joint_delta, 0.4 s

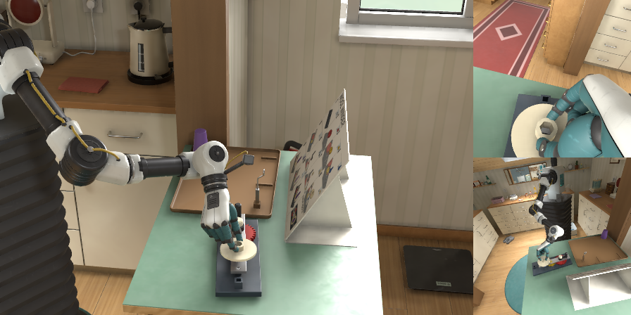R joints -3 52 74 11 -92 149, 274 -701 90, 20 -39 -90, -86 -51 3, 13, tips 15 27 124, 15 65 125, 6 45 63, -10 43 56, -22 42 51. Torso joints 447. Base. Camera -685 -1694 1130, 60 62 -50, 72 -69 0

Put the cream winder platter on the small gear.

R512489485498505496487t502517495i503484495m500500500r500500500l501500500 B500500500
